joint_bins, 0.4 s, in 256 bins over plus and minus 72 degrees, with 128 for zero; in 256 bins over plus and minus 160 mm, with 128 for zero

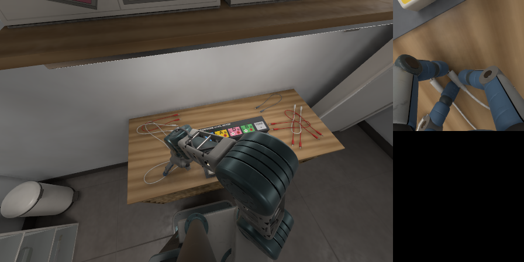R joints -65 -59 22 117 0 41 -77, -70 436 32, 0 0 -100, -93 -37 0, 121, tips 0 -33 157, 13 0 159, 0 107 151, -11 0 158. Torso joints 524. Base. Head 78 60. Camera -46 228 699, 10 49 -87, 98 -21 0

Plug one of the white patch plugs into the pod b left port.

130 126 128 127 128 130 105 191 128 128 128 128 128 128 128 128 128 128 128 128 128 128 128 128 128 128
